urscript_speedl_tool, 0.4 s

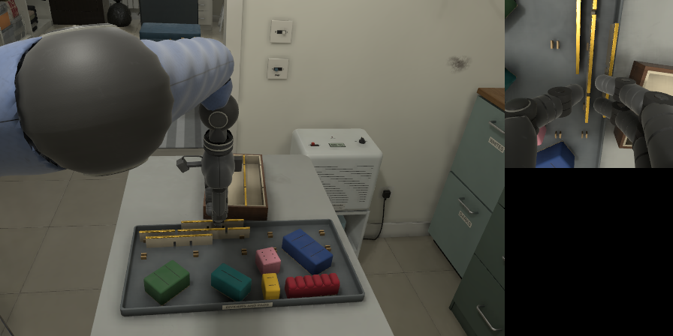R -45 591 751, 0 100 7, -13 -7 99, 13, tips 0 -18 176, 15 17 178, -15 17 178. Base. Camera 677, 3 53 85, 100 -6 0

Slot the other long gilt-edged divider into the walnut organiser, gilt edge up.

speedl(in_tool([0.000, 0.000, 0.035, 0.00, 0.00, 0.00]), a=5)
rq_move(233)
set_thumb([0.000, 0.000, 0.000])
set_index([0.000, 0.000, 0.000])
set_middle([0.000, 0.000, 0.000])
set_base([0.000, 0.000, 0.000])
